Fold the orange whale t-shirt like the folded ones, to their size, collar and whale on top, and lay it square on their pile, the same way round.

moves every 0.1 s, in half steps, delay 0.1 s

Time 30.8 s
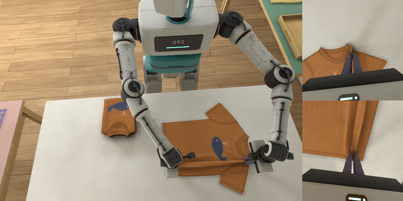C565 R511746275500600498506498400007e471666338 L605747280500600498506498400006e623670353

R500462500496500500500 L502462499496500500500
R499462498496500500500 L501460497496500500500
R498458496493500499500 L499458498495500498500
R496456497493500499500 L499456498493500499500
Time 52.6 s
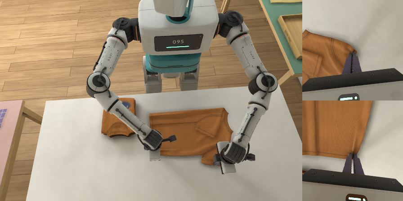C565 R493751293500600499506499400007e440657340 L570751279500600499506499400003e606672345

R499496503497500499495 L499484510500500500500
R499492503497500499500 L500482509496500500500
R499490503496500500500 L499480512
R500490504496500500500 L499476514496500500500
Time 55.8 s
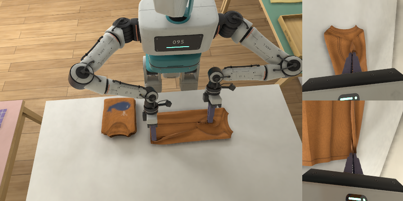C565 R492746309504583444505444417003e425651347 L566744331503583445505445417003e638676368

R502504504 L499510510497500499500
R501502502497500499500
L501502502
hold
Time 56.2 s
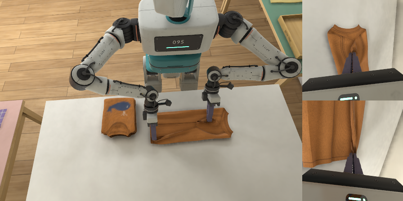C565 R492747309504582442505442419003e425652346 L566746333503582444505443418003e638677368

hold
hold
R499498498501500502521 L500498500498500501521
R499494498 L500494500
R500494500 L500494500
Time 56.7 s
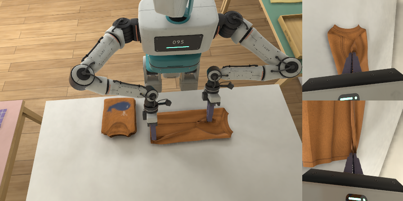C565 R492746309503582443505443418003e425651346 L566745333503582443505443418016e638677368

R501496502503500501522 L499494498502498499510
R501494502504502500500 L500494500504498498500
R500492504506502499500 L500492504506500499500
R499488510509500500500 L500488509512502501500
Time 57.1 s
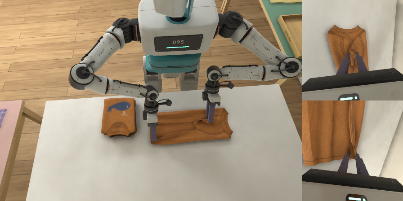C565 R492744310503584446504446416025e425650347 L566744334504584446505446416026e638676367

R498484513512500501504 L499484512513502500504
R499482514513502500500 L499482514516502500500
R500480516515504499503 L498480517518502499500
R499480519515504499500 L500478513518502499500
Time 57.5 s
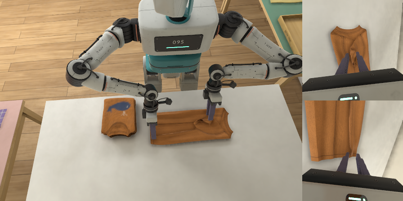C565 R491741313503589454503454411032e424645349 L566740337503590456504456410030e639672367

R499480519513504500500 L500478509515504499505
R501482522512506498500e497480506 L496476502515508499500
R500480525513512495504e499480507 L492474498514510497500
R498480526515520494500 L487472493513514495500
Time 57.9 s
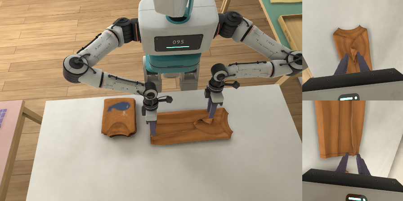C565 R491736318502593463497463407036e423641350 L565735338502594466498466406035e639666366

R499480528514524492500 L484470491515520494504
R499484528513526491500 L483474489515522494500
R501488527511528492503 L479480486513524495500
R500492525511528494500 L474486482512526496500
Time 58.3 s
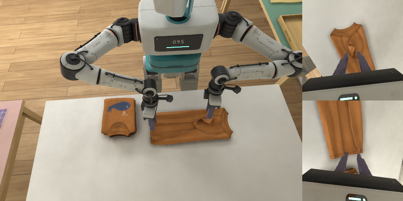C565 R491732325501596473474474407039e421640352 L561729335501598478479479405039e635662362

R500496525511528494500 L470490478512526496500
R499498528510530493500 L466492471511528494500
R501498527510532493500 L460492465511530494503
R503498526510532493500 L456494460512532496500
